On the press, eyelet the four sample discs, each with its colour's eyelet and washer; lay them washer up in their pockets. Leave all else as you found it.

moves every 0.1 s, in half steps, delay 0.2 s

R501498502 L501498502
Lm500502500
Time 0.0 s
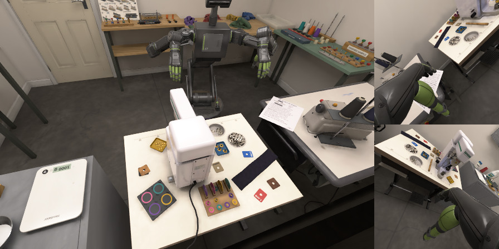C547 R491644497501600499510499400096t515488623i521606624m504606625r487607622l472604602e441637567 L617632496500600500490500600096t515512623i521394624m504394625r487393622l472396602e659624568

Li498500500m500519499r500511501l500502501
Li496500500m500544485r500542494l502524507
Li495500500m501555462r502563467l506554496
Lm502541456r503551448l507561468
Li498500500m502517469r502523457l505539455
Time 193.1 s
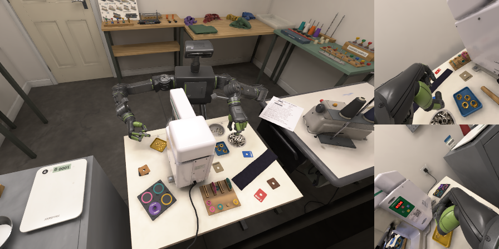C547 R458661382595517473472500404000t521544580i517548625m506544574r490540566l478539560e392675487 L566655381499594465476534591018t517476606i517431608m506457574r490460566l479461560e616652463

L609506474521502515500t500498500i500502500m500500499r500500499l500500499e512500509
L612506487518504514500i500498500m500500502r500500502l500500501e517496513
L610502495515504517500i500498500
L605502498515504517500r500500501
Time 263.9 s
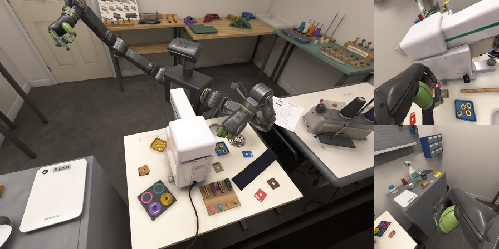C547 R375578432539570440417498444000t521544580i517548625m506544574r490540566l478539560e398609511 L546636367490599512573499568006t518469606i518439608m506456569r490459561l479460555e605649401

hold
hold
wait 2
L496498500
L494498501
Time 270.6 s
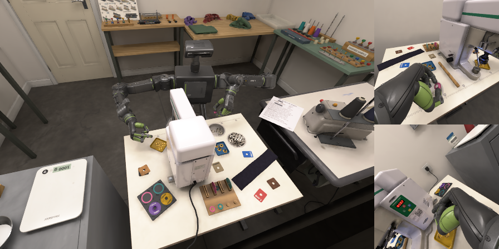C547 R461661381595518475474500403000t521544580i517548625m506544574r490540566l478539560e393672485 L544661423439577485481504598006t518469607i518439608m506456569r490459561l479460555e636645487

R503496501 L411516463496492517500
L415512466496492517500
L422512469497492514500
L430510475496494509500e437500459
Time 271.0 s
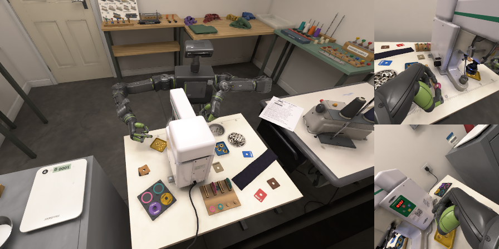C547 R461661381595517475474500403000t521544580i517548625m506544574r490540566l478539560e393672485 L524665414430569479475503597006t518469607i518439608m506456569r490459561l479460555e623643472

L442506482
L457504487499498503500
L471502492
L486500497
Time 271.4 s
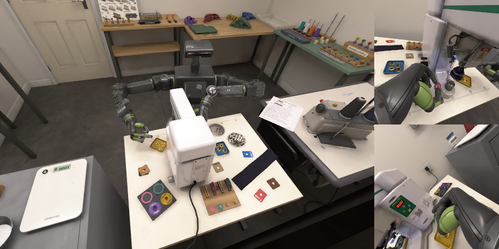C547 R461661381595517475474500403000t521544580i517548625m506544574r490540566l478539560e393672485 L507667408427564476471503596006t518469607i518439608m506456569r490459561l479460555e609644463

hold
hold
hold
hold
Lt499499499
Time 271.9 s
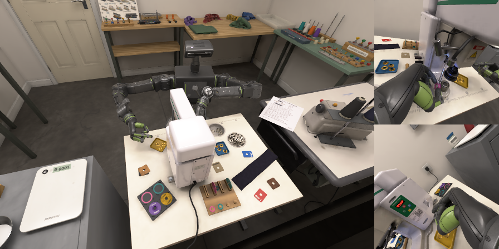C547 R461661381595517475474500403000t521544580i517548625m506544574r490540566l478539560e393672485 L503668407426563475470502595006t518469607i518439608m506456569r490459561l479460555e605644461

L505496504
hold
hold
hold
L491498494
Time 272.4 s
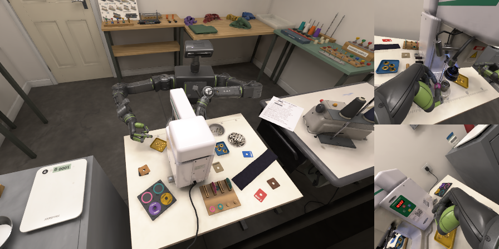C547 R461661381595517475474500403000t521544580i517548625m506544574r490540566l478539560e393672485 L504667407426563475470502595006t518469607i518439608m506456569r490459561l479460555e606644461

L480500487
L471502480
L470502479
L478504483e473498491
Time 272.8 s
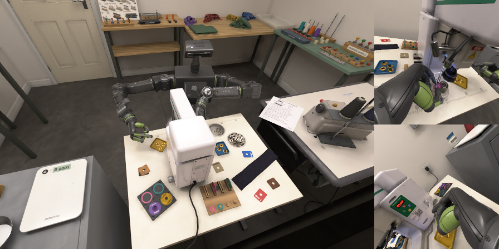C547 R461661381595517475474500403000t521544580i517548625m506544574r490540566l478539560e393672485 L502668405426563475470502595006t518469607i518439608m506456569r490459561l479460555e603644460

L485504491
L491504496
L494508499
hold
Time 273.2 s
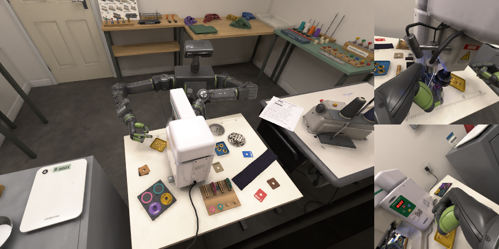C547 R461661381595517475474500403000t521544580i517548625m506544574r490540566l478539560e393672485 L496669401426563475470503595006t518469607i518439608m506456569r490459561l479460555e598644458

hold
hold
Li500501499
Lt501500500i500501500
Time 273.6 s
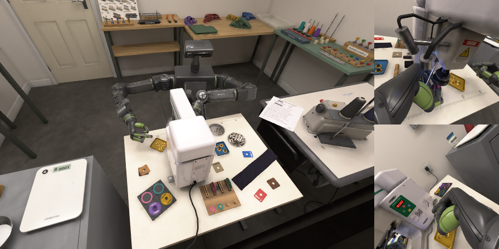C547 R461661381595517475474500403000t521544580i517548625m506544574r490540566l478539560e393672485 L495670401426563475470502595006t518469607i518439608m506456569r490459561l479460555e597645457

Lt500502500i500498500
Lt500505500i500495500
Li499494500m500500501r500500501l500500501
Lt499502500m500500503r500500502l500500502
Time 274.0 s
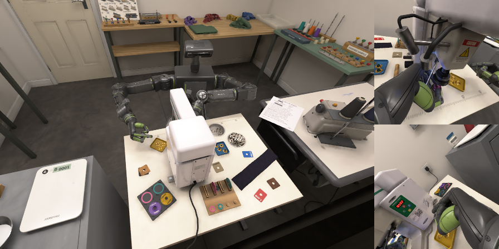C547 R461661381595517475474500403000t521544580i517548625m506544574r490540566l478539560e393672485 L495670401426563475470502595008t518470607i518438608m506456569r490459561l479460555e597645457

Lm500500504r500501503l500501503
Lm500500504r500501503l500501503
L507494503r500500502
L513488506r500500502
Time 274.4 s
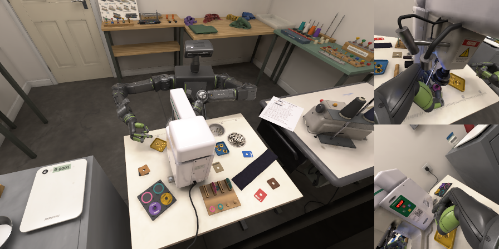C547 R461661381595517475474500403000t521544580i517548625m506544574r490540566l478539560e393672485 L495670401426563475470502595014t517473607i517433608m506457572r490460563l479460557e597645457

L528486511m500500501l500500501
L546488516
L559490520e555496524
L566490523
